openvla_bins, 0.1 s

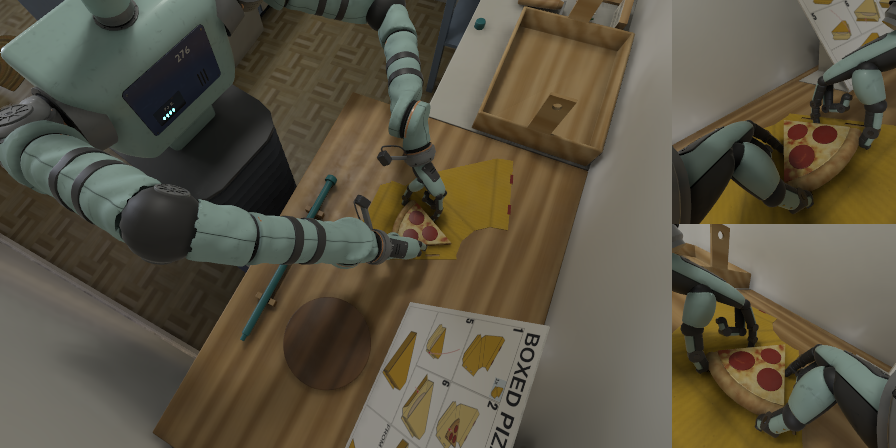R 150 40 741, 20 -3 98, 95 25 -19, 39, tips 12 4 104, 10 74 105, 5 37 56. L 187 -31 765, -16 65 74, -81 -51 28, 39, tips 13 -3 104, 11 -73 105, 5 -37 56. Base. Camera 1548, -8 -36 -93

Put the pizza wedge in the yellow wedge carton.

126 130 127 128 128 128 133 128 122 128 128 134 128 128 128 131 129 126 128 128 128 128 137 128 134 128 128 122 128 128 128 131 128 128 128
